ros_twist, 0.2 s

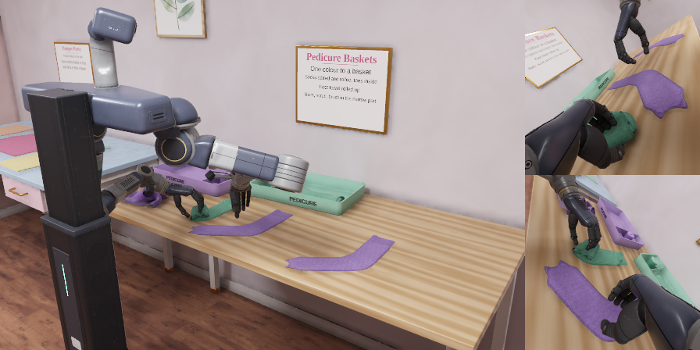R 427 -99 87, 0 1 -100, 71 70 1, 35, tips 15 22 124, 21 72 125, 4 71 125, -12 71 121, -28 74 109. L 438 133 24, 23 -29 -93, -63 68 -37, 36, tips 15 -21 124, 21 -72 125, 4 -73 125, -12 -73 122, -27 -75 110. Base. Camera -740 -1130 751, 75 58 -32, 61 -79 -2

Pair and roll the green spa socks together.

right_twist: {linear: {x: 0.000, y: 0.000, z: 0.000}, angular: {x: 0.00, y: 0.00, z: 0.00}}
right_gripper: {position: 0.035}
right_thumb: {thumb_x: 0.000, thumb_y: 0.000, thumb_z: 0.000}
right_index: {index_x: 0.000, index_y: 0.000, index_z: 0.000}
right_middle: {middle_x: 0.000, middle_y: 0.000, middle_z: 0.000}
right_ring: {ring_x: 0.000, ring_y: 0.000, ring_z: 0.000}
right_little: {little_x: 0.000, little_y: 0.000, little_z: 0.000}
left_twist: {linear: {x: 0.002, y: -0.004, z: -0.007}, angular: {x: 0.00, y: 0.00, z: 0.00}}
left_gripper: {position: 0.035}
left_thumb: {thumb_x: 0.000, thumb_y: -0.013, thumb_z: 0.000}
left_index: {index_x: 0.000, index_y: 0.010, index_z: 0.000}
left_middle: {middle_x: 0.000, middle_y: 0.012, middle_z: 0.000}
left_ring: {ring_x: 0.000, ring_y: 0.012, ring_z: 0.000}
left_little: {little_x: 0.000, little_y: 0.010, little_z: 0.000}
cmd_vel: {linear: {x: 0.000, y: 0.000}, angular: {z: 0.00}}
